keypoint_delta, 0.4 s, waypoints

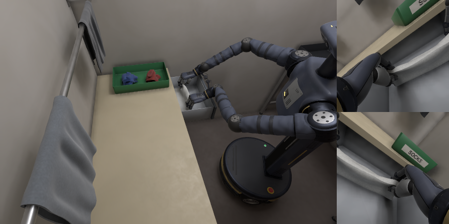R 107 907 1028, -36 92 -13, -91 -38 -18, 2, tips 16 38 124, 23 55 126, 4 55 126, -12 44 120, -28 49 109. L 147 908 835, -38 92 -2, 91 38 18, 3, tips 15 -35 124, 20 -54 127, 5 -53 126, -12 -46 121, -28 -49 109. Base. Camera 1636, 0 76 65, 100 0 0

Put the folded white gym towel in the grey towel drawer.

R501501500501500501508504502t504537481i496477489m501488494r500500500l500501500 L502501500499500501507504502t504464482i498523489m500512494r501503499l500500500 B500500500
